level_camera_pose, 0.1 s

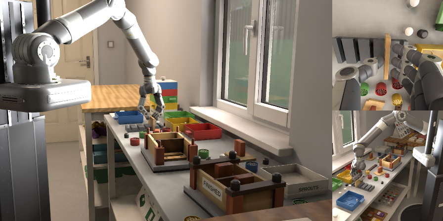R -74 341 1695, 5 100 1, 95 -5 30, 14, tips 0 -20 176, 30 18 178, 0 18 178, -30 18 178. Base. Camera 1176, 0 18 98, 100 0 0
R482585674505600501595495530014t500500500i500500500m500500500r500500500 B500500500

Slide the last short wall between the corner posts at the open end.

R482586674505600502595494530014
